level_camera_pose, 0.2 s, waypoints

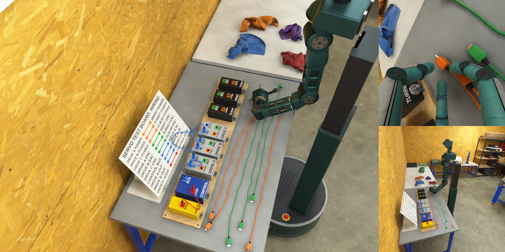R 334 1512 1414, 13 67 73, -12 74 -66, 31, tips 0 -24 153, 20 12 152, -21 12 152. Base. Camera 1556, -4 78 62, 100 5 0
R584878603513567573488574434031t500500500i500500500m500500500 B500500500

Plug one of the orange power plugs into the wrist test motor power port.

R585880607513567573488574434031
